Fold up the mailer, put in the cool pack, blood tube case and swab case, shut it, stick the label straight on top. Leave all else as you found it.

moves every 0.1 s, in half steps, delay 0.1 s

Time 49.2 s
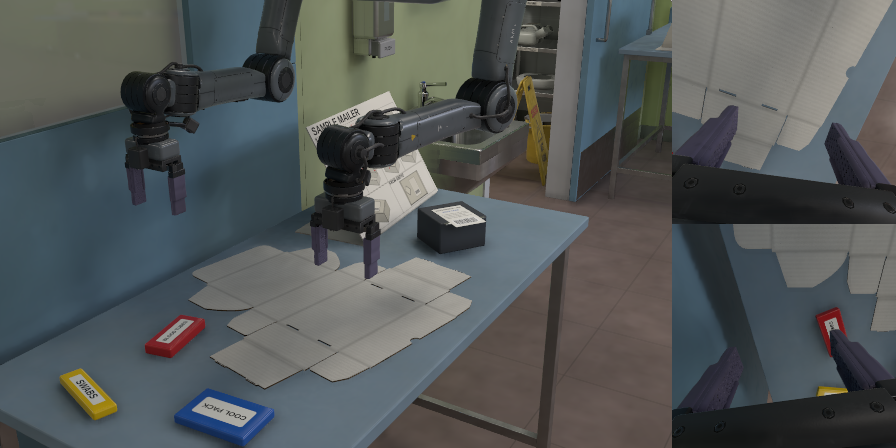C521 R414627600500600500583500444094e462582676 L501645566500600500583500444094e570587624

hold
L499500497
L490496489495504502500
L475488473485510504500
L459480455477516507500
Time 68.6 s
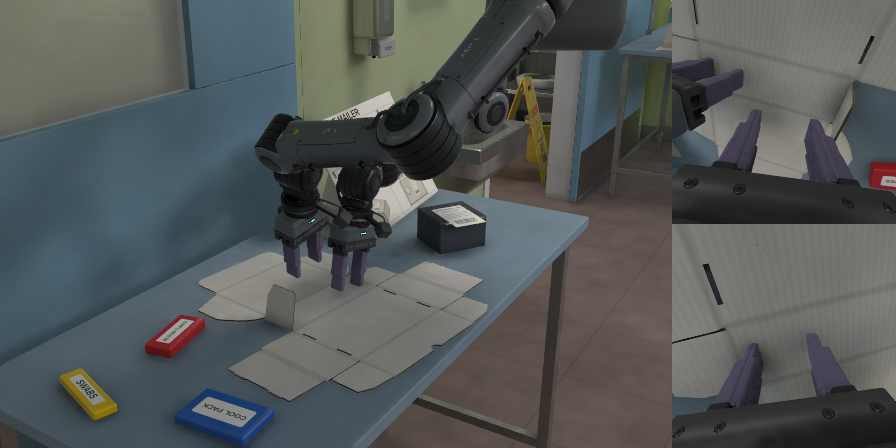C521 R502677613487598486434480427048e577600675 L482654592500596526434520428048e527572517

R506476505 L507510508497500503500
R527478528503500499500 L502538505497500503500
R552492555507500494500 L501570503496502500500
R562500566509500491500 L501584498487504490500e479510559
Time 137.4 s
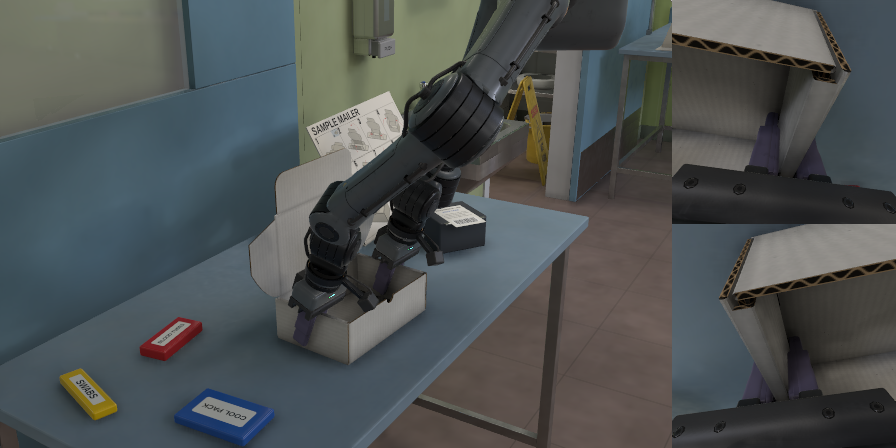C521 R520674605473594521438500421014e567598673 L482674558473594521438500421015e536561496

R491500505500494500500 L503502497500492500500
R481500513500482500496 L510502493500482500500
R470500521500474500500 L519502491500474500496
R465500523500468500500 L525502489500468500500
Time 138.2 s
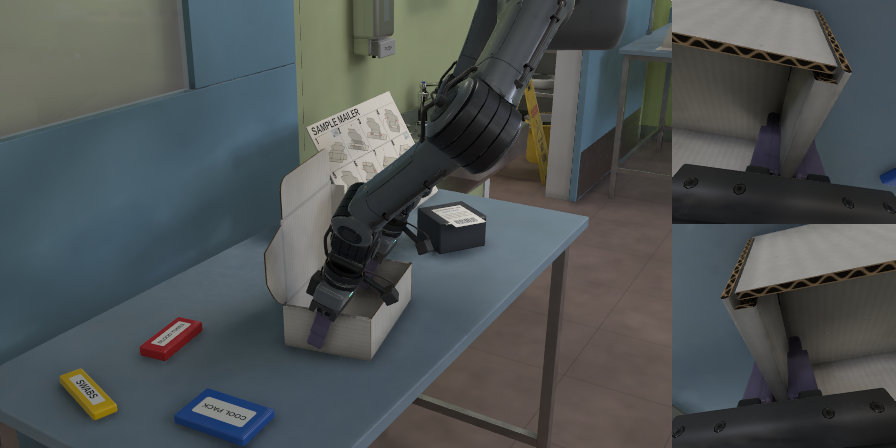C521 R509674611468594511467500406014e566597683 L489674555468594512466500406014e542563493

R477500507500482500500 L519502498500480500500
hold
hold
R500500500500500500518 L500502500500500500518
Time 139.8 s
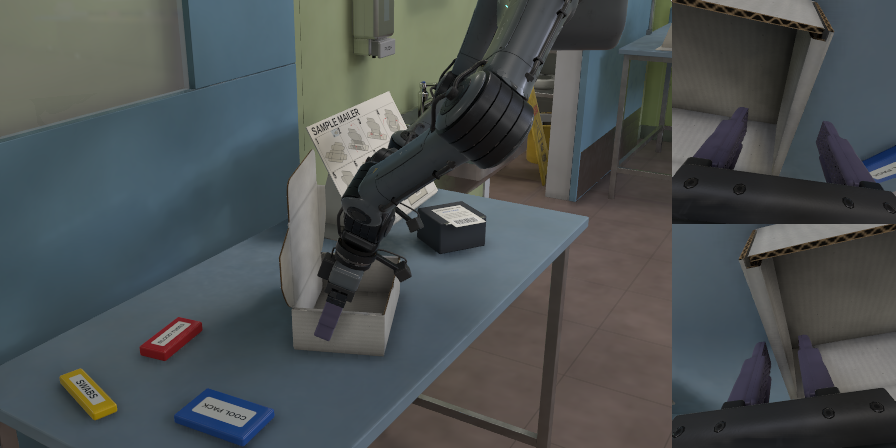C521 R504663613466594506481500402032e567597687 L493663555466594507481500402082e544559489

R534416507500498491500 L511434494500500496500e500468480
R562436518498496481500 L520464490499500493500
R572462544 L526476488497498492500
R565482570501500494500 L525478489497498492500
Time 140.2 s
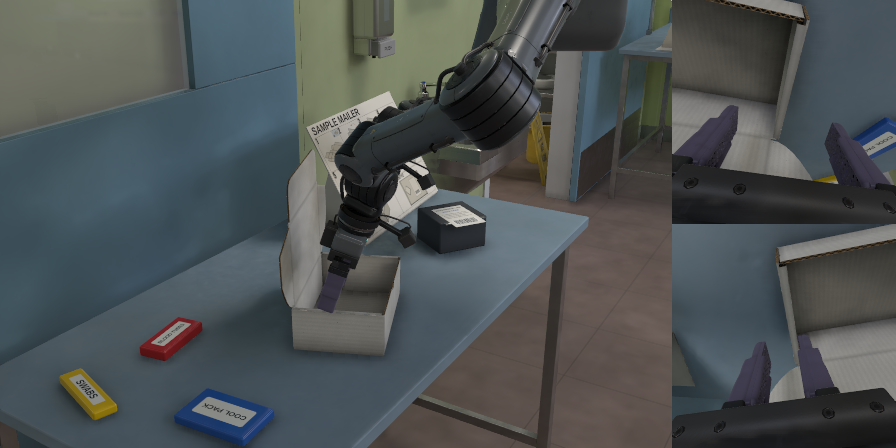C521 R513646616474596504483499402032e576599689 L496650553469595506481500402094e545552485

R560490585 L519476493499498493500
R563490582501498498500 L517472492501498494500
R562490581 L510470493500500496500
R559490582501498498500 L505468498499500497500
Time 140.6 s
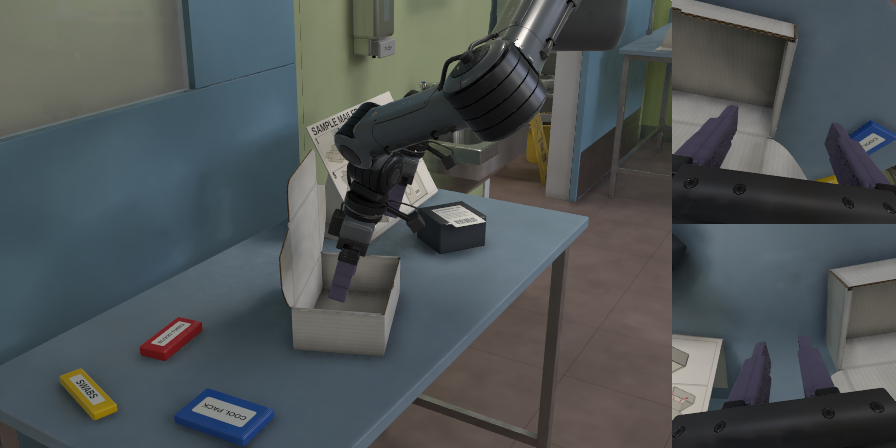C521 R527643634475597504484500401032e590597704 L500644551474596505483500402094e545549483

R561490583 L502466501
R562490581 L500468500
R560490580499498497500 L500466500
R560490580 L500466500
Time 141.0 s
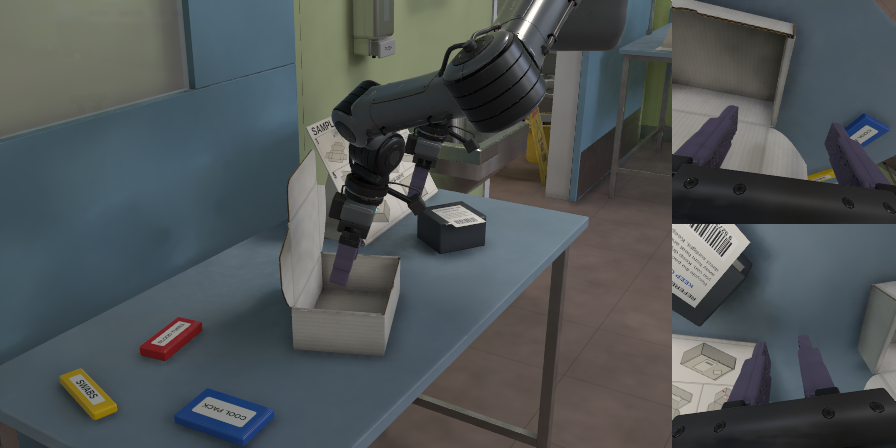C521 R540641652476597504485500401032e606587720 L500637551474597505483500402094e545546482

R560492576 L501470498
R552490574 L497470501
R542492561501498498500 L499474502
R534494545 L501482498
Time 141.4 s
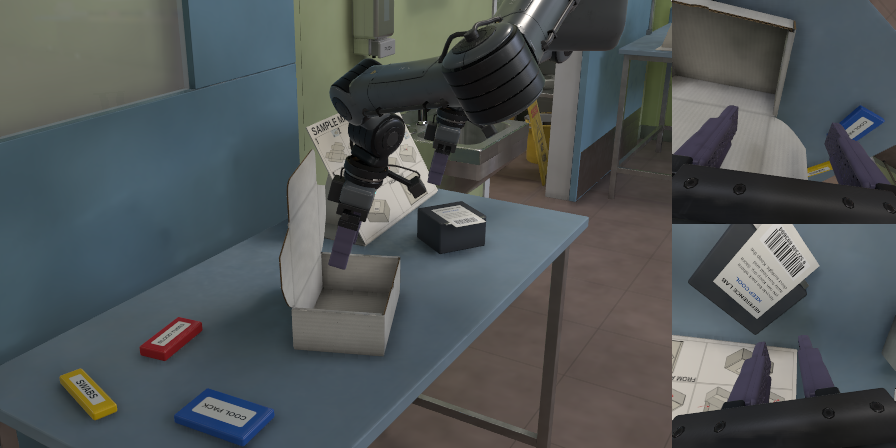C521 R553638669477597503486500401032e628573729 L500630551474597505483500402094e544544481

R526496534 L502486496
R517494539e593478400 L497484501
R523494541e596482350 L500486500
R526496539e571492328 L502486496
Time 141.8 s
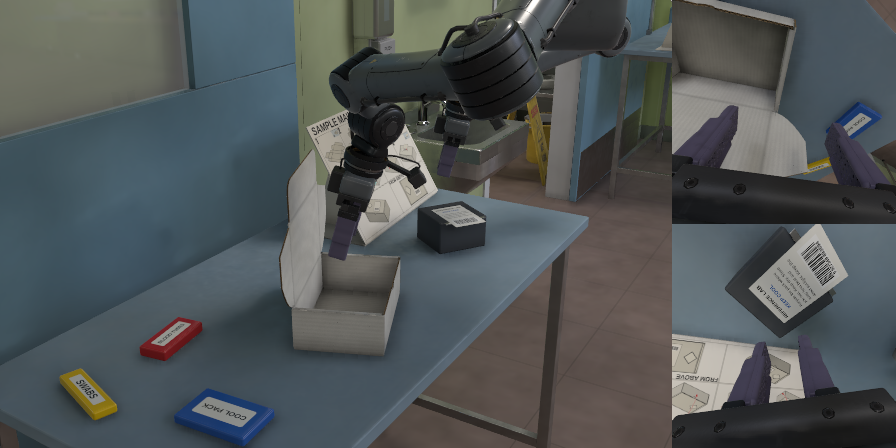C521 R559637677478597503487500401032e651567710 L500626551474597504483500402094e544542481

R525496540e532508330 L500486500
R526496539501498498500e500524352 L499486502
R529496538e470534369 L499486502
R534496542e454542395 L500482500
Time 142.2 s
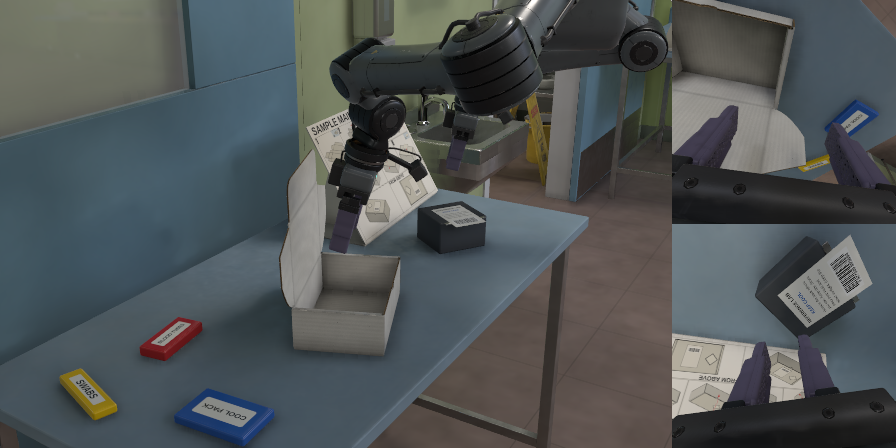C521 R565636685478598503487500401032e660567674 L500623551474597504483500402094e544541480

R545494551e475522473 L498476499
R552492564499498497500e524484566 L499472502
R556490579e553444610 L500470504
R559490582e546434585 L502468501
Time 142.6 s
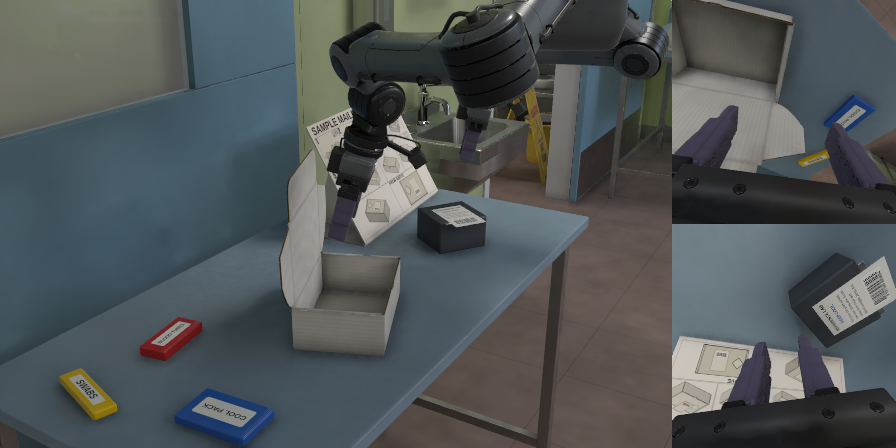C521 R575634698479598503488500401032e658570668 L500618551474597504483500402094e543539480

R560490580499498497500e534446551 L501466498e489478499
R560490580e524456533 L499466497e487472499
R559490582501498498500 L500466500e489472499
R561488583e514470517 L502466501e489472499
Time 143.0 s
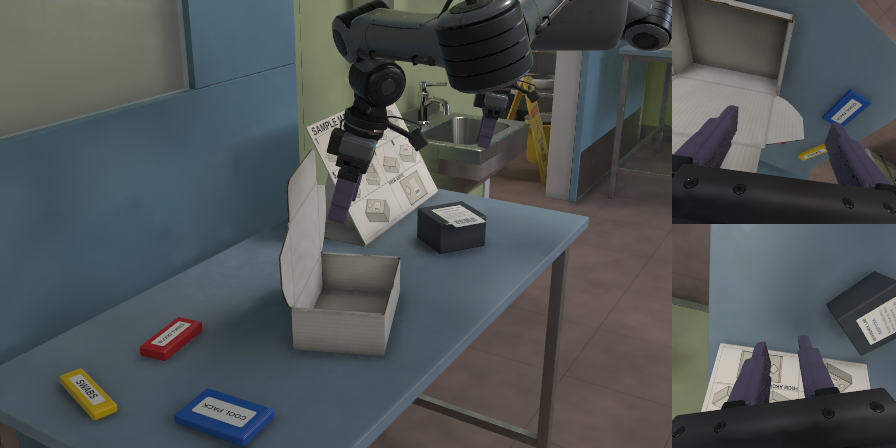C521 R588632716480598502489500401032e666558681 L500610551474597504483500402094e541535480

R559488582e508482512 L500466500e491470500
R560490580501498498500e502490514 L498466499e491472500
R562490581e500492520 L500466500e494472499
R554490574e499494522 L500470500e494474499
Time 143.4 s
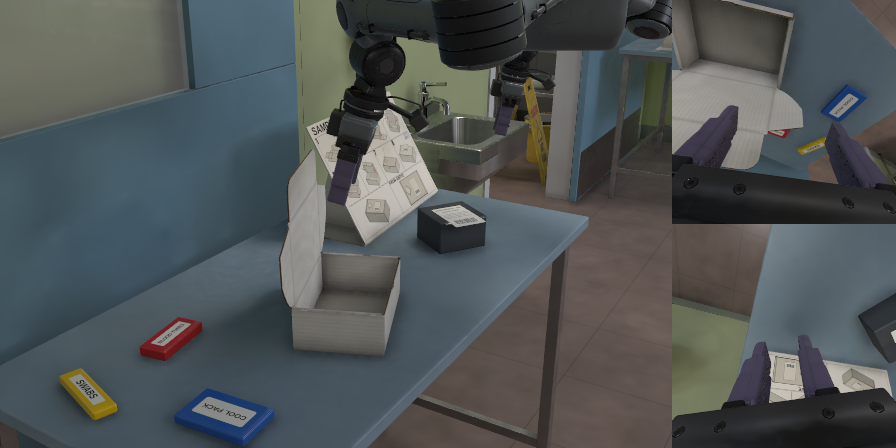C521 R601630734481598502490500400032e668553685 L500602551474597504483500402094e539528479

R531494543e497498516 L500484500
R509498513
L500500500
L500500500
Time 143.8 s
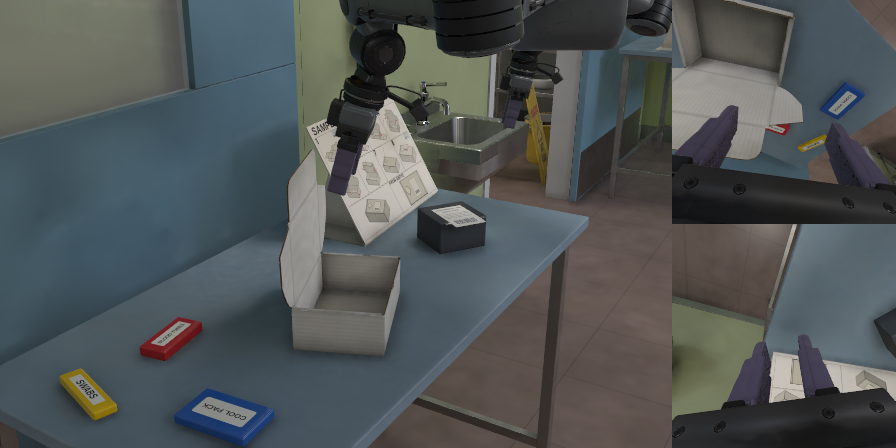C521 R607629742481598502491500400032e668552688 L500599551474597504483500402094e539525479

R500498500 L500498500
R500490500e498490504 L500490500e500490500
R500478500e498478504 L500478500e500478500
R498474499e499472502 L500472500e500472500
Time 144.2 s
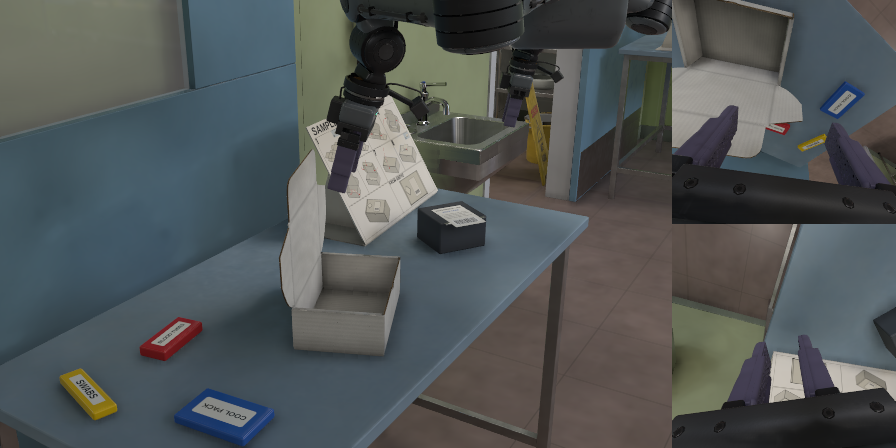C521 R607627742482598502490500400032e668551688 L500598551474597504483500402094e539524479

R498482499e499480502 L500480500e500480500
Re497492501
hold
hold
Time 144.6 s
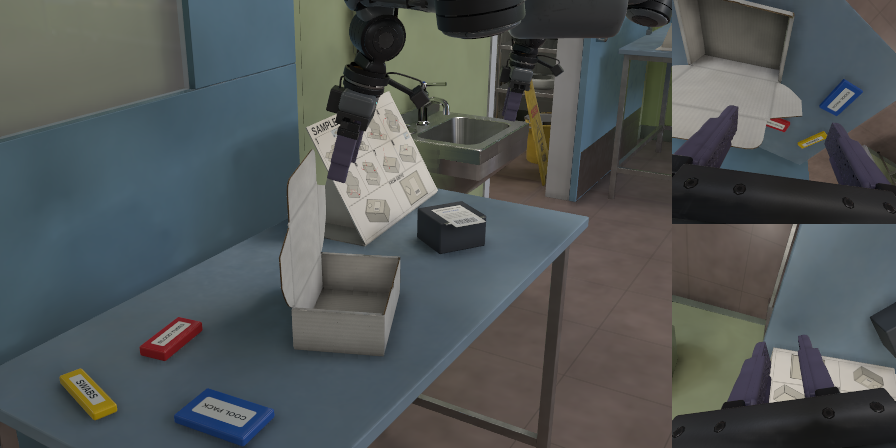C521 R607624742482598502491500400032e668547688 L500594551474597504483500402094e539520479

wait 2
B502499499
B508496494
B516492488
B526487481
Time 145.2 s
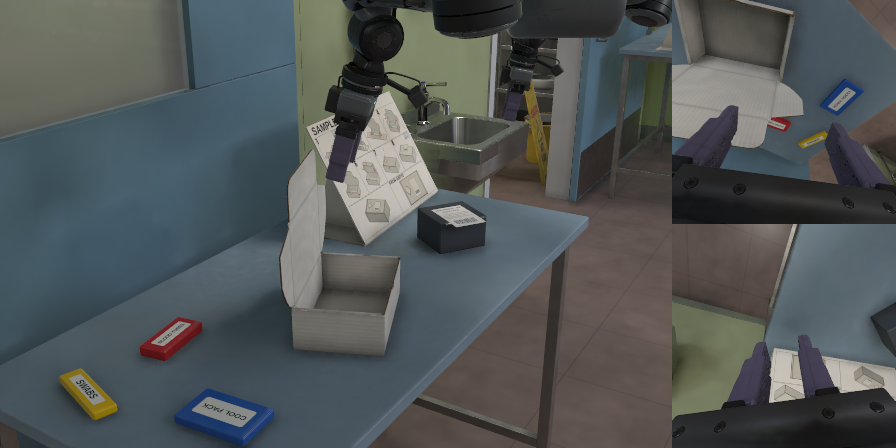C521 R607624743482598502490500401032e667547689 L499594552475597504482500402094e536520481

B534482475
B542478469
R499498502 B549476465
B555475462
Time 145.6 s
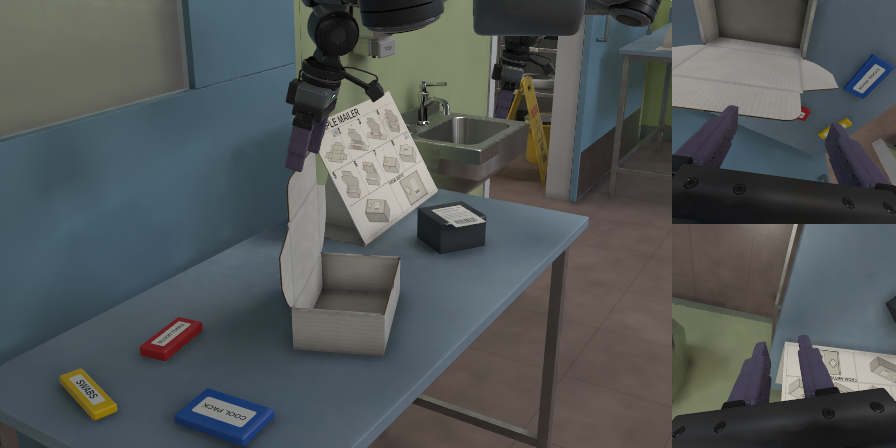C521 R603624751482598503482500402032e659547692 L481594568475597506475500403094e513520494

B559476459
B561476457
B562477457
B561478459
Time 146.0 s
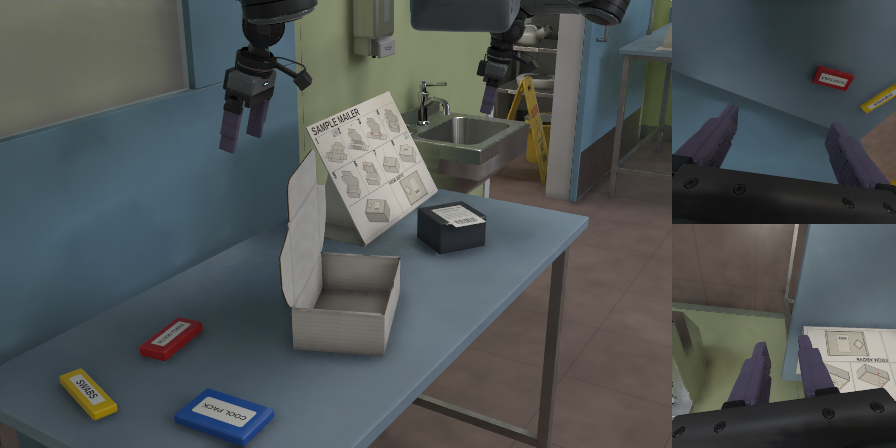C521 R595624763482598506470500405032e644547697 L452594597476597509463500407094e475520520

B558479460
B553480463
B547482467
B541485472
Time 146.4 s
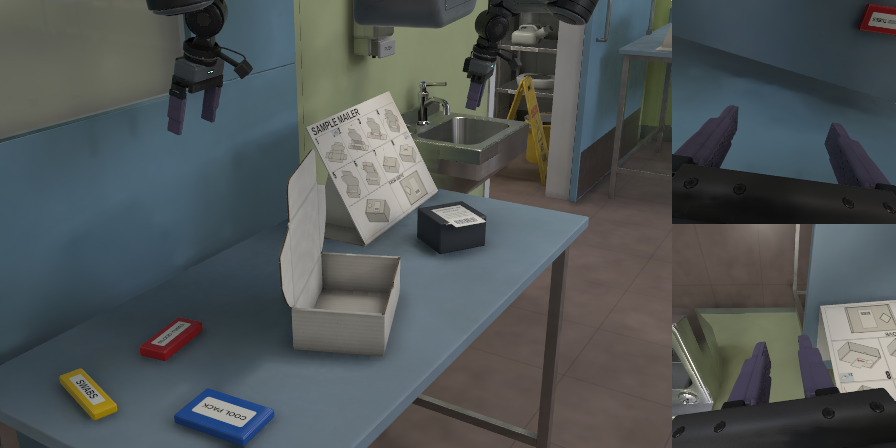C521 R589624775483598508459500409032e630547703 L426594628477597512452500412094e439520548

B533489478
B524492484
B514495490
hold
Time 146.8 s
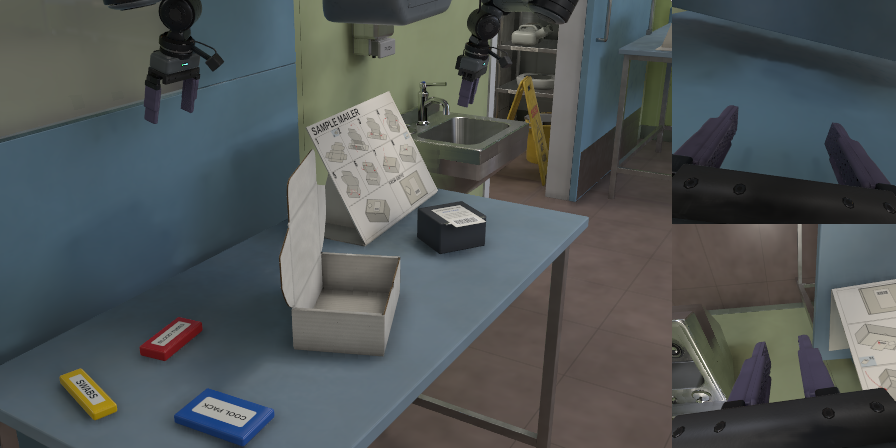C521 R586624782484598509452500412032e621547708 L413594648478597514446500416094e420520567

hold
hold
R500500500
hold
